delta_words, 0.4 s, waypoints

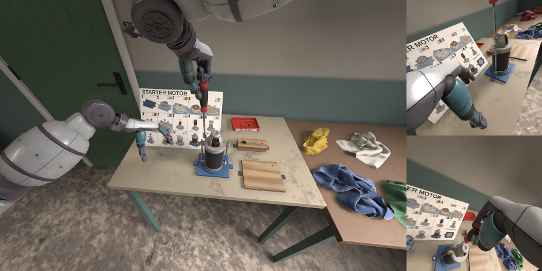R -11 224 449, 9 99 5, 52 -9 85, 9, tips 13 38 151, 24 79 155, 9 56 79. L -197 485 433, 23 95 -20, -65 0 -76, 111, tips 21 8 153, 34 -123 155, 9 -124 154. Base. Camera 610, 0 69 73, 100 0 0

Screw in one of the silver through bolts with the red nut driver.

R right 3 down 1 near 9 tipnear 1 ccw 50 tipleft 1 close 9t513540484i507459480m500500500 L right 0 tipaway 0 open 1t500499500i500500500m500500500
